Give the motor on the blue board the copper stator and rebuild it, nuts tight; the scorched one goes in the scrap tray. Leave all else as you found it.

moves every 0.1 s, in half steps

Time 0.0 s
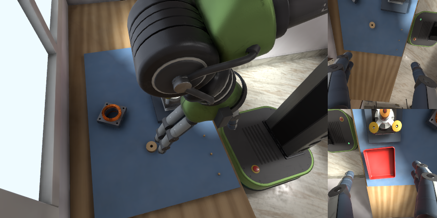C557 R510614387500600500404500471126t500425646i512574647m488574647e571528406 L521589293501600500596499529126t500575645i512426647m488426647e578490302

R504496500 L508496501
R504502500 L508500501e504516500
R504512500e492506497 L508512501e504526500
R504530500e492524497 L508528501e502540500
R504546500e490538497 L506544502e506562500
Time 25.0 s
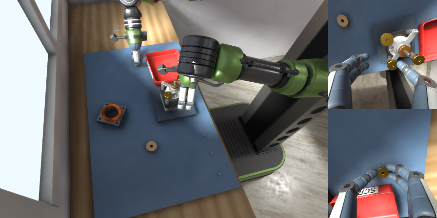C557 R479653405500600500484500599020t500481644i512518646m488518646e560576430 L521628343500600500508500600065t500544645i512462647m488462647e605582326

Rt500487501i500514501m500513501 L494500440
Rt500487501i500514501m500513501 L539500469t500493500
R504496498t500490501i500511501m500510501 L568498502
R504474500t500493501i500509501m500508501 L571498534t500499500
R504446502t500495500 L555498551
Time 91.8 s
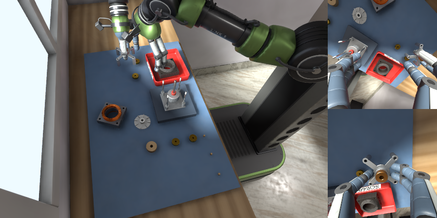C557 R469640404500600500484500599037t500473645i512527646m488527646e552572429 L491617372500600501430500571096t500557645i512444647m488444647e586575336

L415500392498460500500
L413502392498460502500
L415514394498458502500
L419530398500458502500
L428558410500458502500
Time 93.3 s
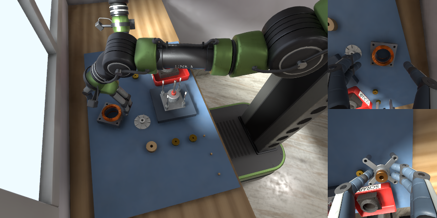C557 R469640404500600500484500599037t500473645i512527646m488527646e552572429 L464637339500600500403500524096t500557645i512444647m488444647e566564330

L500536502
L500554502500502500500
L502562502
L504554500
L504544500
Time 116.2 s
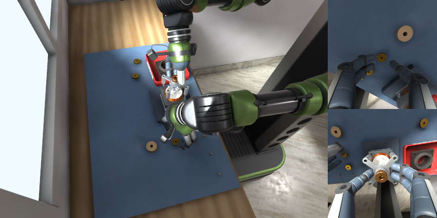C557 R515624356500600500475499597037t500473645i512527646m488526646e580581422 L517646317500600499424500566031t500525646i512476647m488476647e614583324

R502502502 L502508500
R502506500 L502518500502498500500
R502512500 L502526500
R502514500 L502526500
R502516500 L500524500
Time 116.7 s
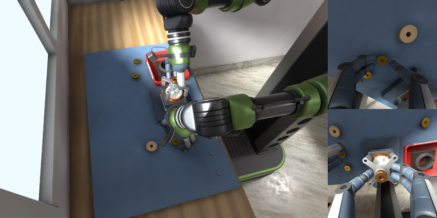C557 R515626356500600500475499597037t500473645i512527646m488526646e581581422 L517651317500600500424500565031t500525646i512476647m488476647e614583324

R502516502 L500522500t500495500i500505500m500505500
R502518502 L502516502i500506500m500506500
R502518502 L502508502t500494500i500506500m500506500
R502518500 Lt500494500i500506500m500506500
R500516500 Lt500497499i500504499m500504499
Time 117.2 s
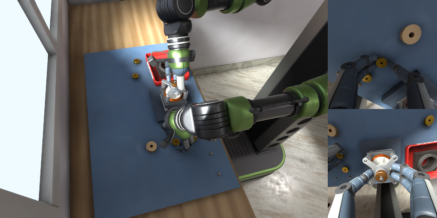C557 R515630356500600500475499597037t500473645i512527646m488526646e581582422 L517653317500600500424500565019t500518646i512482647m488480647e613583324

R500514500 Lt500494497i500507497m500507497
R500512502 Lt500491496i500508497m500511496
Lm500508497
R502502502 L502496502t500492497m500506498
L502482502i500508497
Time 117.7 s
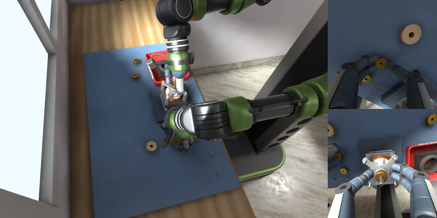C557 R515632356500600500475500597037t500473645i512527646m488526646e581582422 L517653317500600500424500565015t500515644i512484646m488484646e613583324

L502464502
L500436500
L502416500
L502400500
L502394500
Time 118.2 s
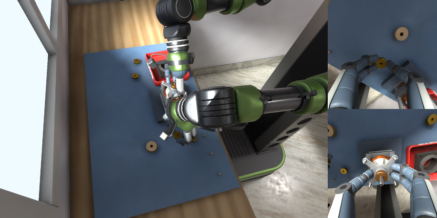C557 R515632356500600500475500597037t500473645i512527646m488526646e581582422 L517638317500600500424500565014t500515644i512484646m488484646e615583324

L502404502
L500420502
L502450502
L502474500
hold
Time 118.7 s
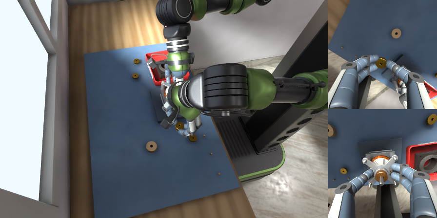C557 R515632356500600500475500597037t500473645i512527646m488526646e581582422 L517626317500600500424500565014t500515644i512484646m488484646e614583324

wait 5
R502500502
hold
hold
Rt500505499i500496499m500496499
Rt500501500i500500501m500499500
Rt500498500i500502500m500502500
Rt500497500i500503500m500503500
Rt500496500i500504500m500504500
Rt500493500i500507500m500507500
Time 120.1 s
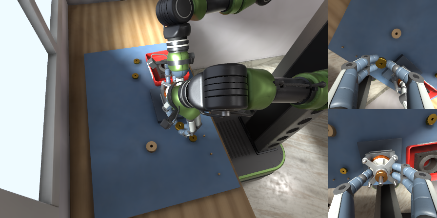C557 R515632356500600500475499597044t500469645i512530646m488529646e581582422 L517626317500600500424500565014t500515644i512484646m488484646e614583324

hold
hold
hold
hold
R502484500m500501500
R502458500
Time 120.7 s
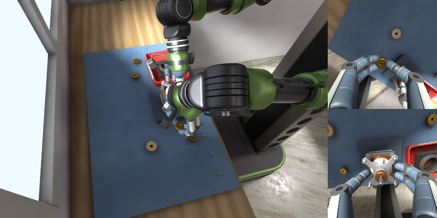C557 R515632356500600500475499597055t500464645i512535646m488535646e581582422 L517626317500600500424500565014t500515644i512484646m488484646e614583324

R494434508500498500500t500508500i500492500m500492500 L498496514
R480420519500494500500t500501500i500499500m500499500 L493494536500498500500
R455430539500488500500t500505499i500496500m500496500 L484492564500496500500
R431454558500482500500t500505500i500495500m500495500 L480490588500494500500
R412478574500478498500t500505500i500495500m500496500 L475490601500494500500
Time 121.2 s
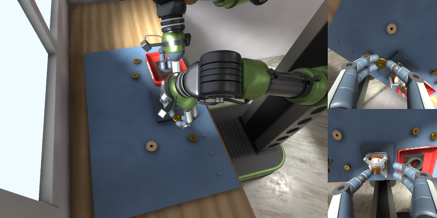C557 R509619361499600500470500595045t500469645i512531647m488530646e576581421 L515625325500600500423500564014t500515644i512484646m488484646e613583325

R402492582500476498500t500504500i500495500m500496500 L473490609500492502500
R402504582500476500500t500504500i500495500m500496500 L475494603
R404518582500476500500m500496500 L480502588500494502500
R412538574500476500500t500504500 L488506562500496500500
R422562566500476500500t500501500 L495504534
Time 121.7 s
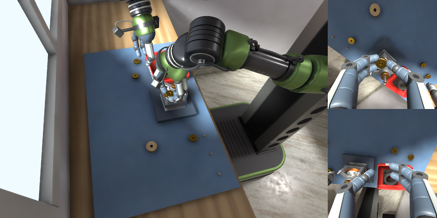C557 R488621377500600500454501589032t500475645i512524647m488525646e561576421 L510625345500600500420500560014t500515644i512484646m488484646e609582327

R441586551500476500500t500503500i500497500m500498500
R459606535500476502500t500499500i500499500m500499500
R477608521500476502500t500499500i500501500 L502500500
R492600510500480502500i500501500
R500572504502486502500
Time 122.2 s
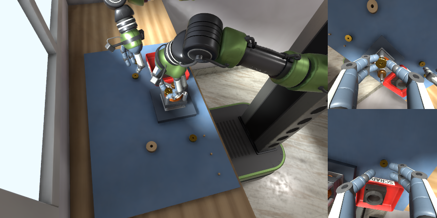C557 R479641385501600499439501579031t500475645i512523647m488523646e551571421 L509625347500600500420500560014t500515644i512484646m488484646e608582328

R502540502
hold
R502502500
hold
hold
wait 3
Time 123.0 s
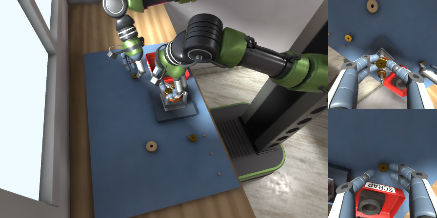C557 R479647385500600500437500578031t500475645i512523647m488523646e549570420 L509625347500600500420500560014t500515644i512484646m488484646e608582328

R502496498
hold
hold
R502498500
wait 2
L502502500
L500508500
L500512500
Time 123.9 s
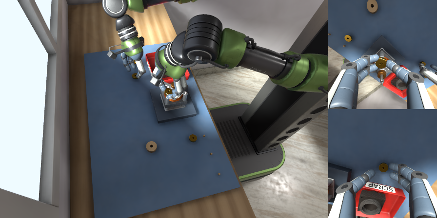C557 R479646385500600500437500578031t500475645i512523647m488523646e549570420 L509626347500600500420500560014t500515644i512484646m488484646e608582328

L500514500
L502514500
L504514500500506500500
L504512500500538500500
L502506500500570500500
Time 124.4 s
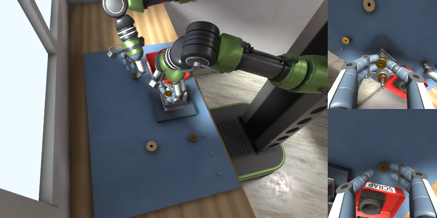C557 R479646385500600500437500578031t500475645i512523647m488523646e549570420 L509629347500600500426500568014t500516644i512484646m488484646e608582327

L502500502502566500500
L502498500502542502500
hold
hold
L500498500500500500500
hold
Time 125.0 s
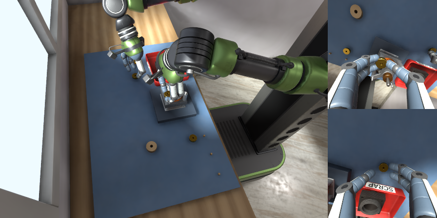C557 R479646385500600500437500578031t500475645i512523647m488523646e549570420 L509629347500600500445499584014t500516644i512484646m488484646e605582327

R502504500 Lt500496499i500504499m500502500
R504514502498498500500 L502496500t500501500i500501500m500501500
R504522504 L504496498t500502500i500498500m500499500
R504524504 L506496494t500503500i500497500m500497500
R502524502500500500500 L510496490t500503500i500496500m500496500
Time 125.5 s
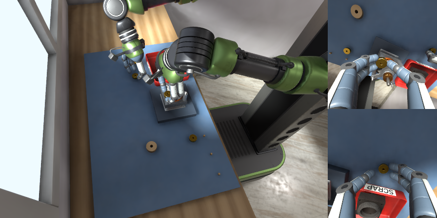C557 R479649385500600499436501577031t500475645i512523647m488523646e549569420 L509628346500600500445500583019t500519645i512483646m488483646e605582327

R502522502 L512496488t500508500i500492500m500492500
R502518500t500504500i500495500m500496500 L512496486t500518500i500484500m500484500
L512496486t500522499i500483500m500483500
Rt500504500i500495500m500496500 L510496486t500515500
Rt500504500i500495500m500496500 L512496486t500505500i500493500
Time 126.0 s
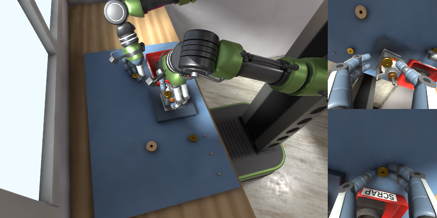C557 R479653385500600500436500577024t500479645i512520647m488520646e547568420 L511628344500600500445500583059t500541645i512465646m488465646e607582326

Rt500504500i500495500m500496500 L528496483t500498501
Rt500504500i500495499m500496500 L557500479
Rt500504499 L567502472
Rt500517492i500485494m500487495 L553502461
Rt500528484i500476489m500478489 L511502458t500494500
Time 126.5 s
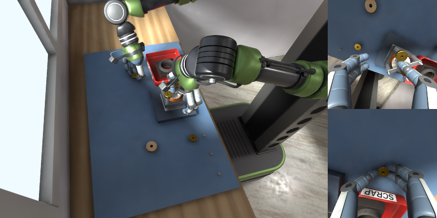C557 R479653386500600500437500577015t500484644i512516646m488516646e547569420 L520628339500600501445499584062t500542646i512462646m488463646e616583326

Rt500529483i500475489m500476488 L461500463
Rt500526485i500475489m500476488 L434500484t500499500
Rt500527485i500474488m500474488 L424498506
R500492502m500474487 L451498529t500507500
R502474502 L493498542t500510501
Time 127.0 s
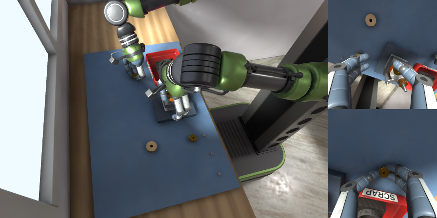C557 R479653385500600500436500577012t500487643i512516646m488515646e547568420 L510628336500600501445499583055t500534645i512462646m488463646e606582325

R504450502 L541498537t500509500
R504422502 L574498520t500504500
R504404500t500526486 L578500496
R504394500 L555500471t500494500
R502398498 L509502460t500492500
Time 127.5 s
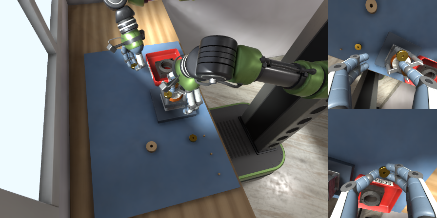C557 R480638386500600499436500577012t500487643i512516646m488515646e552571421 L520628339499600500445499583065t500544645i512462646m488463646e616583326

R500412498 L459500465t500495500
R498436500 L432502484
L424498508
L451498529t500507501
R502496502 L495498544t500509501
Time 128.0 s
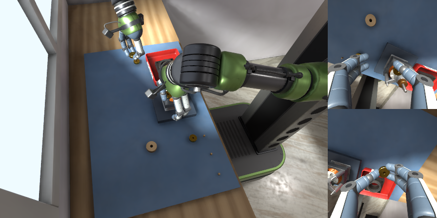C557 R479626385500600500436500577012t500487643i512516646m488515646e552571421 L510628336500600501445500583055t500535645i512462646m488463646e606582325

L541498537t500508501
L574498518t500502500
Rt500525487 L578500494
L555500471t500493500
L509500460t500491500
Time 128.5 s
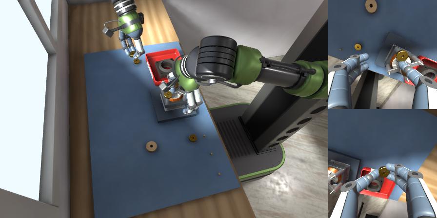C557 R480625386500600500437501577012t500487643i512516646m488515646e552572421 L520628339499600500445499583064t500543646i512462646m488463646e616583326

L459500465
L432500484t500498500
L426498508t500502500
L453498529t500507500
Rt500524488i500476489m500476488 L497498542t500510501
